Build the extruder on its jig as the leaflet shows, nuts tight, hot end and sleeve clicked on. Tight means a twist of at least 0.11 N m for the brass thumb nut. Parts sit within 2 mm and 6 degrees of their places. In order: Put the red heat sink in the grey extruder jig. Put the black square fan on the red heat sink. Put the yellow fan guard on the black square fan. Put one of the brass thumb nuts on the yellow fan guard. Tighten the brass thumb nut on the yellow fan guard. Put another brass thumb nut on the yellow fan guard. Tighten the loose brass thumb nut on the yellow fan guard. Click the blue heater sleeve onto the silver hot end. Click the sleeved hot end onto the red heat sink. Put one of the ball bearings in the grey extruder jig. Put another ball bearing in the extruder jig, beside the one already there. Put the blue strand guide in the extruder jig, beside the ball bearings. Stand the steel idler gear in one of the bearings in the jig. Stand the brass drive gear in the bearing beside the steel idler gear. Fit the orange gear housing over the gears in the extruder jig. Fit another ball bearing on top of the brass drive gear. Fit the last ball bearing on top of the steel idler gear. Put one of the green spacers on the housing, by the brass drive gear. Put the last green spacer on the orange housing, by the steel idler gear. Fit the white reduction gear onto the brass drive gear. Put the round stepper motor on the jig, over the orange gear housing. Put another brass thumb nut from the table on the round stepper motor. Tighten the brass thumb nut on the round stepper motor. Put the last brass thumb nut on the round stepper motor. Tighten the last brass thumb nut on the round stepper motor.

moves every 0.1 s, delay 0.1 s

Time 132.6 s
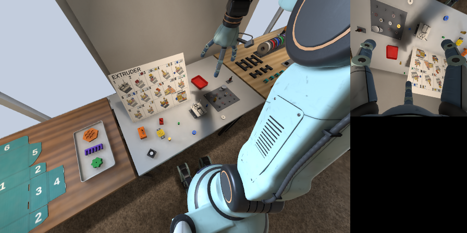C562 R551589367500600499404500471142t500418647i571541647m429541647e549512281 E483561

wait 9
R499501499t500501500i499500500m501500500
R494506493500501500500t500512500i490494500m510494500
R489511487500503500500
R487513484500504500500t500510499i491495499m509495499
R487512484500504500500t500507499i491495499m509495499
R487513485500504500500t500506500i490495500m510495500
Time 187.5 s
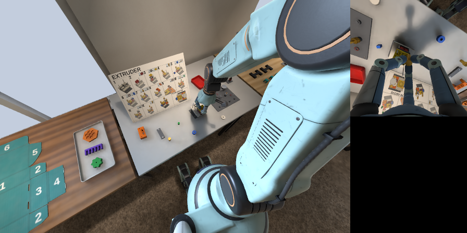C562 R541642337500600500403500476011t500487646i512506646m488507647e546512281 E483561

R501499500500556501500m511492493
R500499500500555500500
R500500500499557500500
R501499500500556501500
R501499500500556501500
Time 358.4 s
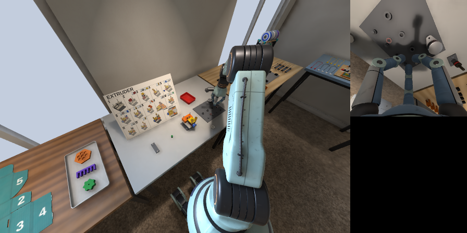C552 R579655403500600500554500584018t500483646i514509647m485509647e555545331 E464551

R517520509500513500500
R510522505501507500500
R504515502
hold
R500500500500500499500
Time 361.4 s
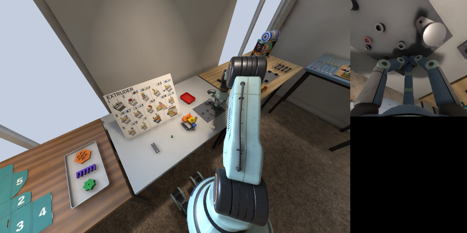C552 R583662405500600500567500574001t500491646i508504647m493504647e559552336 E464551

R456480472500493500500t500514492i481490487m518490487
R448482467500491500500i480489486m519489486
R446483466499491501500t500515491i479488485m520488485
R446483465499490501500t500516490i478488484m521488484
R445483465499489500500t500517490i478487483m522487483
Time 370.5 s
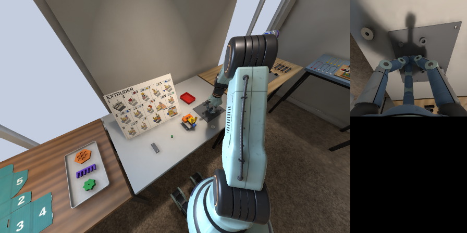C552 R566659386500600500503500600001t500493647i508504647m493504647e548537325 E464551

R448478478500511500500t500515491i480489486m520488486
R448481478499512500500t500516490i479488485m521488485
R448482479499512501500t500517490i478487484m522487484
R453487481500509501500t500518489i477487483m523487483
R459494483500507501500i476486482m523486482
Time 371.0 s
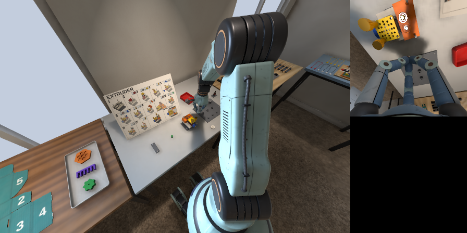C552 R536646374501600500524500597000t500493647i508504647m493505647e534524308 E464551

R474507489499504501500t500519488i475486481m524486481
R489517496499502500500t500520487i474485480m525485480
R497515499t500521487i473485479m526485479
Rt500522486i473484478m527484478
hold
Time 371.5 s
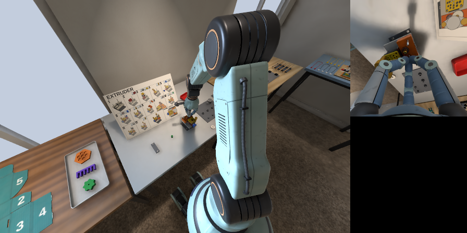C552 R527650370501600500530500595000t500493647i508504647m493505647e531525309 E464551

hold
hold
R500501501501500501500
hold
R500502500
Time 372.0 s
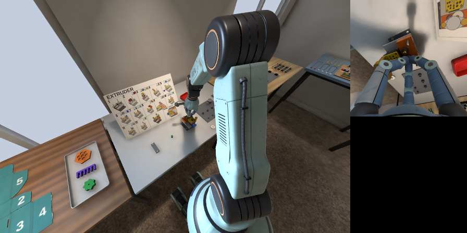C552 R527650370500600501530500595000t500493647i508504647m493505647e532525309 E464551

hold
R499502500
R499503500
R500504500
R500504500
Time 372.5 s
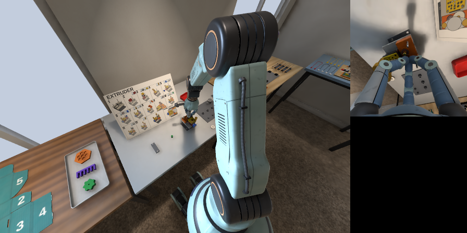C552 R526652370500600501530500595000t500493647i508504647m493505647e531526310 E464551

R500500500
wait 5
R500500500
R500502500
hold
R500500500
hold
hold
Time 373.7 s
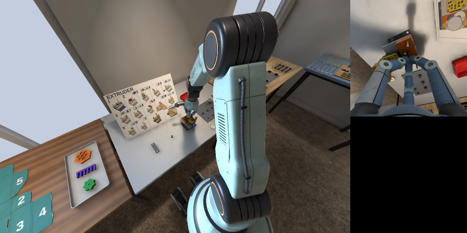C552 R526652370500600501530500595000t500493647i508504647m493505647e531526310 E464551

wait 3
Rt500521486
Rt500517489i477487482m522487483
Rt500506495i489494492m510494492
Rt500497499i501501498m499500498
Rt500495500i503502499m496502499
Rt500495501i504503500m496503500
Rt500497501i503502501m497502501
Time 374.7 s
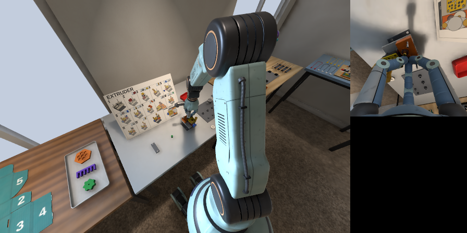C552 R526652370500600501530500595005t500489646i509505646m491505645e531526310 E464551

hold
hold
R500498499t500501500i499500500
R500497499t500507496i491495495m509495495
R500498500t500503500i498499500m503498500
Rt500508496i490494494m510494494
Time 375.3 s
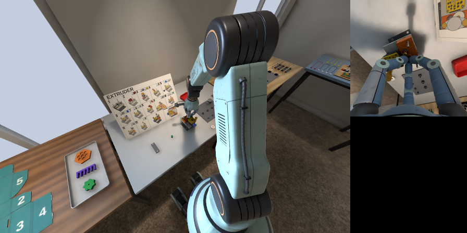C552 R526651370500600501530499595001t500491645i507504645m493504645e531525310 E464551

R500500500t500515491i481489486m519489486
Rt500503499i496498498m504498498
Rt500499501i500500501m500500501
hold
Rt500498501i502501501m498502501
R500501500i502501501m499501501
R500502500m499501501
R500503500
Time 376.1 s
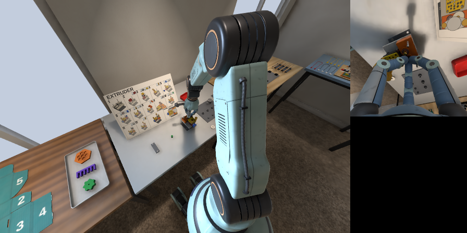C552 R526651370500600501530500595004t500490646i508505646m492505646e531525310 E464551

R500504500
R500504500
R500500500
hold
Rt500500501
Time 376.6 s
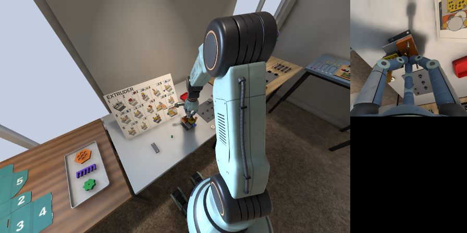C552 R526652370500600500530500595004t500490646i509505646m491505646e531526310 E464551

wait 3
R501500499
R502500498t500499500
R502502499
R501504500t500499500
Ri499500500
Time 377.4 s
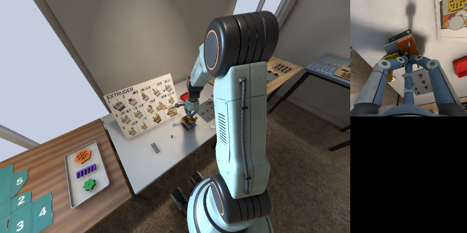C552 R527652370500600501530499595005t500490646i510505646m491505646e532526310 E464551

hold
R498500500t500499501
R496499501
R496501501t500499501
R498503500
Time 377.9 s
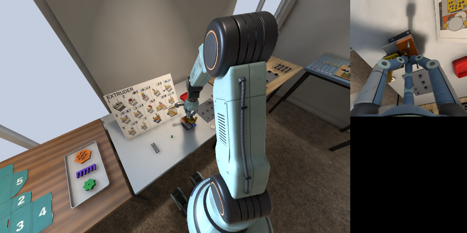C552 R526652370500600501530500595005t500490647i509505646m491505646e531526310 E464551

R499503500
hold
R502501502t500499500m501499500
R503499503
R503501503
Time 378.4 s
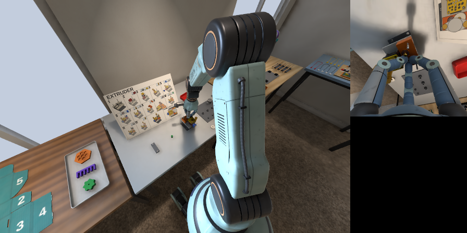C552 R526652371500600500530500595005t500489647i509505646m491505647e531526310 E464551

R501503501t500500499
R500503501t500501499
hold
hold
R501500498t500502500m499501500
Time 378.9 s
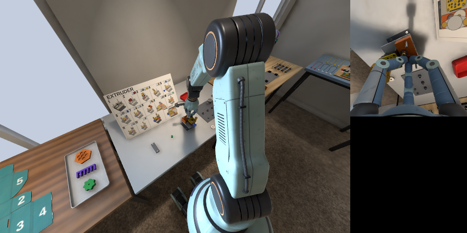C552 R527652371500600500530500595005t500489646i509505646m492504646e531526311 E464551

R501499495
R501502496t500502500
R500506499i500499500
R500507499
R500504499
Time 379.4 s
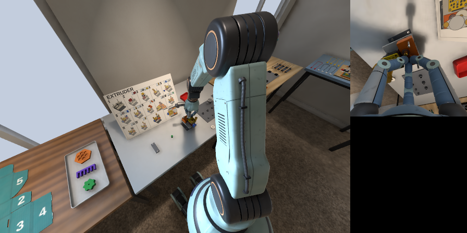C552 R527653370500600501530499595004t500491646i509506647m491505646e531526310 E464551

R498501500499499500500m501500500
R496498501i499498500
R497501501t500499500
R499505501m501499500
R499506500i500501500
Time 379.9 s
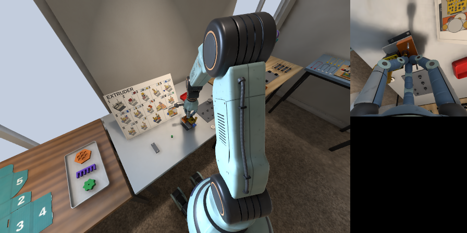C552 R526652370500600500529500596004t500491646i508504647m491506646e531526311 E464551

R499505500m501499501
R501501502t500498502
R503498503
R502501503m501499500
R501506501
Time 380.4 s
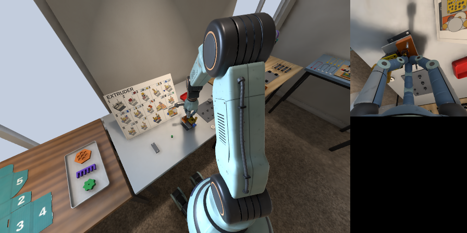C552 R527652371500600500529500596004t500490647i508505647m491505647e531526311 E464551

Rm500500499
hold
hold
R501501498
R501498496m499500500
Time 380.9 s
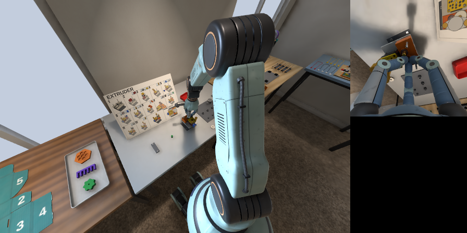C552 R527653371499600500529500596004t500491647i508506647m492505646e531526311 E464551

R501503496t500498500i500499500
R501508498t500499500
R501508499
R500507499
R498502500m500500501
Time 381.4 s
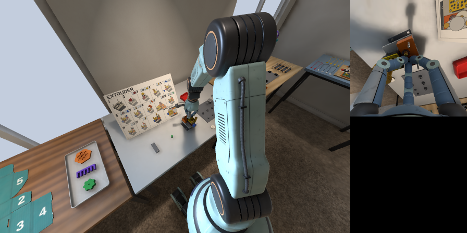C552 R527653370499600501529499596005t500490646i509506646m491505646e531526311 E464551

R496498501i500498500
R496502501
R498508500
R498508500i500501500
R499507501
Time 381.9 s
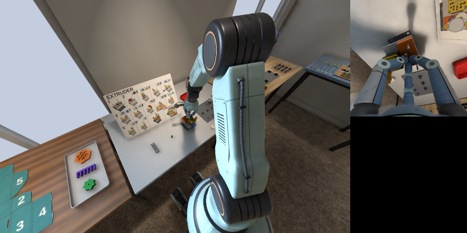C552 R526653370500600500529500596004t500490646i509504646m491505647e531526311 E464551

R500502502m501500500
R502498503
R502502503
R501508502
R500508501t500501500
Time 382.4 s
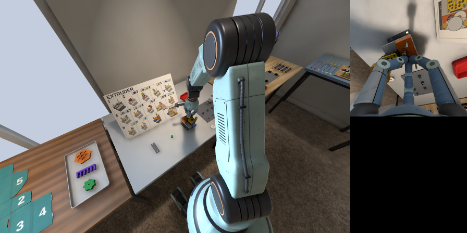C552 R527653371500600500529500596004t500490647i509505646m492505647e531526311 E464551

Rt500500501
hold
R501508501m499500500
hold
Ri500499501
R501507501t500499501
R500502500
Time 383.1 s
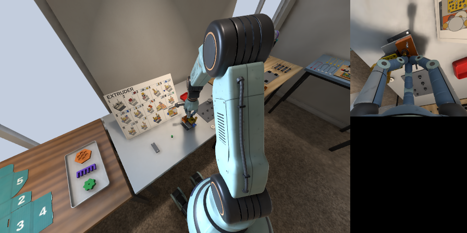C552 R527653371499600500529500596004t500490646i508505647m491505647e531527312 E464551

R500498498
R500497498i501500500m501500500
hold
hold
hold
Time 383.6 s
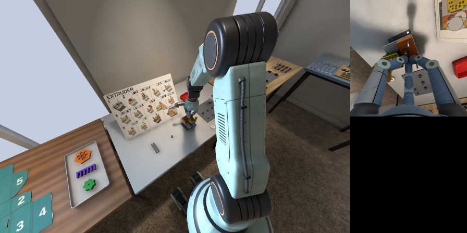C552 R527652370500600500529500596005t500490647i509505647m491505647e531526310 E464551

R500493500
R500486500t500495500i504503500m495503500
R500485500t500492500i507504500m493504500
R500487500i506504500
R500492500
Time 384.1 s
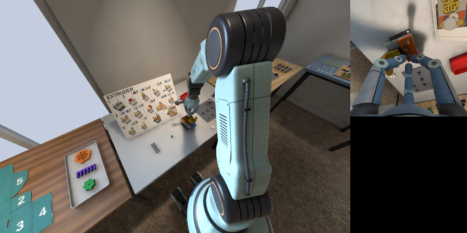C552 R527646370500600500529500596017t500483647i514508647m486508646e532523307 E464551

hold
hold
hold
R493495493500495500500i501501500m499500500
R485492484500488500500
R473501473500476500500i501500500
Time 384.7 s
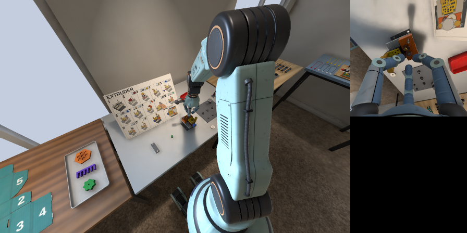C552 R524644368500600500524500597021t500482647i516509647m484509647e531521303 E464551

R464515465500464500500
R461522461500457500500
R460524460500455500500
R463524463500460500500
R469523469500469500500
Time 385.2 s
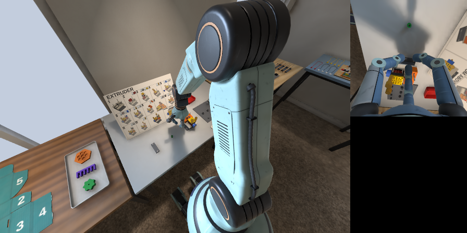C552 R505653349500600501456499590021t500482647i517509647m484509647e523521299 E464551

R478523478499481500500
R487521488499490501500
R495513495
hold
R500500500500500500500
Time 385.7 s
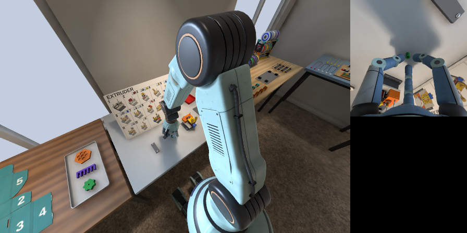C552 R497662341500600500434500575021t500482647i517509647m484509647e518524302 E464551

hold
hold
R501507501
R502514501
R502515500
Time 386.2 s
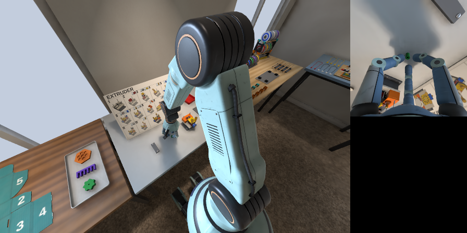C552 R497664341500600500434500575021t500482647i517509647m484509647e517526304 E464551

R501511500
R500506500
R500502500
hold
Rt500506500i495498500m505498500
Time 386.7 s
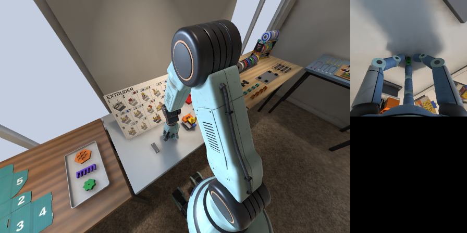C552 R498668341500600500434500575021t500482647i517509647m484509647e516528306 E464551

hold
Rt500506500i495497500m505497500
Rt500506500i495497500m505497500
Rt500506500i495497500m505497500
Rt500503499i497498499m502498499
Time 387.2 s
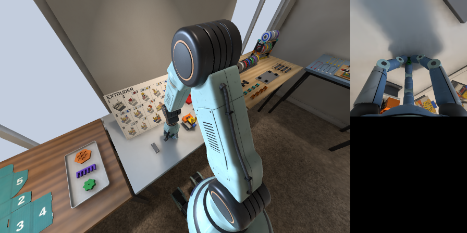C552 R498668341500600500434500575009t500489648i511507648m489507647e516528306 E464551

Rt500505496i493496495m506496495
Rt500507495i490494493m509494493
Ri491495494m509495494
Ri492495496m508495496
hold
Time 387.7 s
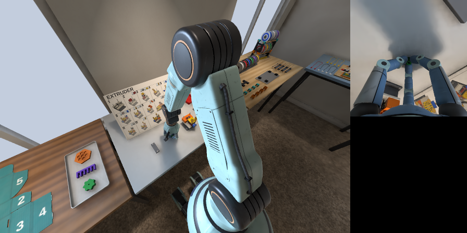C552 R498668341500600500434500575007t500489647i510506646m490506646e516528306 E464551

hold
R502488503
R505476507500502500500
R514469518500505500500
R522469529500508500500
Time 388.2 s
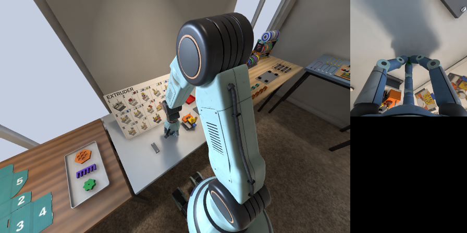C552 R500660345500600500437500577007t500489647i510506647m490506646e520524302 E464551

R526469536500511500500
R528470538500513499500
R526474534500512499500
R523477531500510500500
R516489523500506500500
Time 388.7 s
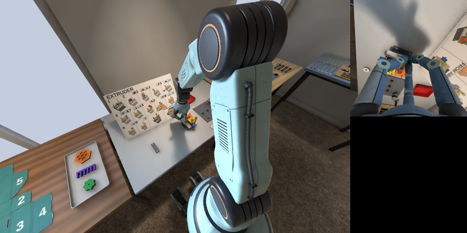C552 R514645363499600500454500589007t500489647i510506647m490506646e528521302 E464551

R511500516500504499500
R506504508
hold
R500500500
R500500500501500500500
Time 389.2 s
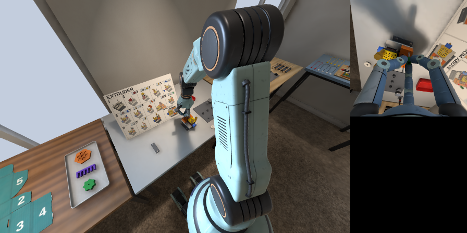C552 R517645368500600500457500590007t500489647i510506647m490506646e529523305 E464551

hold
hold
hold
R499501500500499500500
R499503499
R499504499
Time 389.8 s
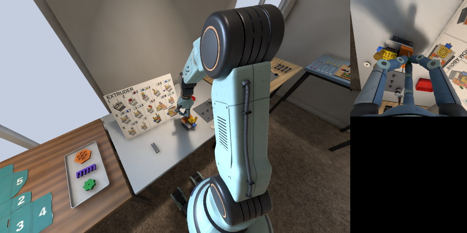C552 R517646368500600500456500590007t500489647i510506647m490506646e529523305 E464551

R500504500
R500504500
R500505500
R500506500
R500506500
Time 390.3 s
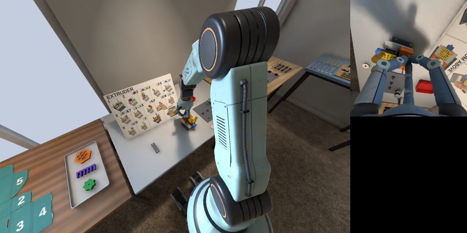C552 R517648368500600500456500590007t500489647i510506647m490506646e528524306 E464551

R500506500
R500505500
R500505500
R500506500
R500506500
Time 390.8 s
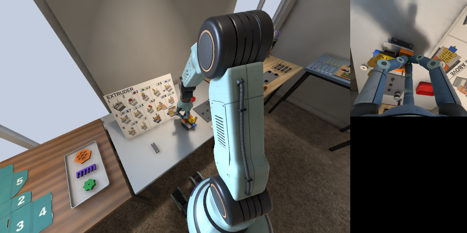C552 R517651368500600500456500590007t500489647i510506647m490506646e528525308 E464551

R500505500
R500503500
hold
R500501500
hold
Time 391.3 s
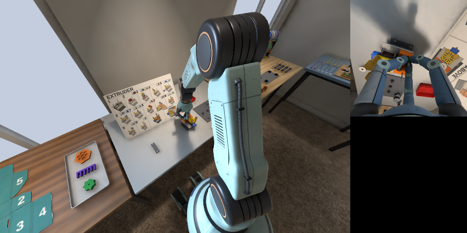C552 R517653368500600500456500590007t500489647i510506647m490506646e528526309 E464551

hold
Rt500505497i494496496m507496496
Rt500502499i498498499m503499499
Rt500499500i501500500m499500500
Rt500497500i502502500m497501500
Rt500496500i503502500m496502500
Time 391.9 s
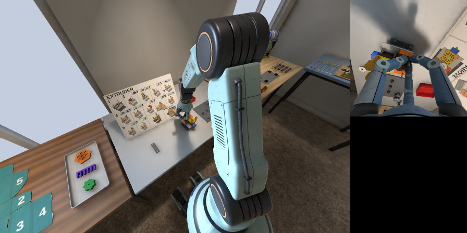C552 R517653368500600500456500590010t500488647i511507647m489507647e528526309 E464551

hold
Rt500498500m499501500
Rt500499500
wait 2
R500487500
R500474500
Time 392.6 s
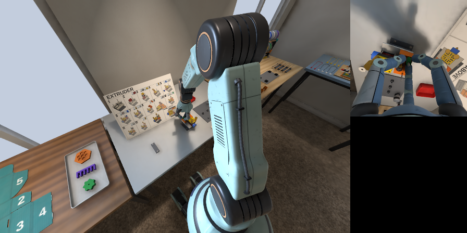C552 R517651367500600500456500590016t500484647i514508647m486508647e528525308 E464551

R500471500
R500475500
R500485500499500500500
R500495500
hold
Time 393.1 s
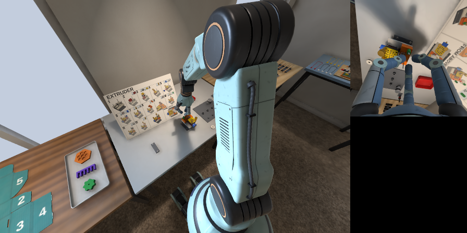C552 R517641368500600500456500590016t500484647i514508647m486508647e529521302 E464551

hold
hold
B500498500
B501494500
B502490500
B503485500
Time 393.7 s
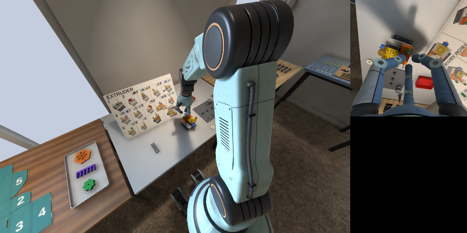C552 R517641368500600500456500590016t500484647i514508647m486508647e530521303 E464551

B504481500
B504478500
B505475500
B505472500
B506469500
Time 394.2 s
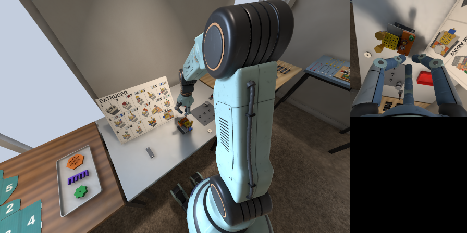C552 R517641368500600500456500590016t500484647i514508647m486508647e531521304 E464551

B506466500
B507465500
B507464500
B507462500
B507461500
